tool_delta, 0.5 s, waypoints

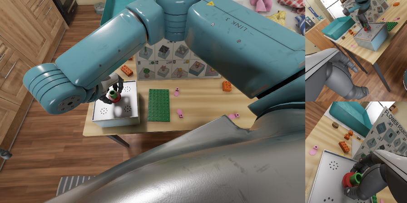R -139 373 217, 0 100 0, 40 0 91, 35, tips 15 20 125, 25 69 126, 7 71 125. L -378 328 -13, 18 98 -7, -29 -2 -96, 28, tips 15 -17 124, 15 -77 126, 7 -43 74. Base. Camera 489, 0 89 46, 100 0 0

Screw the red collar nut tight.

R500500500500500450512t500494500i500509500m500507500 L500500500t499500500m500500500
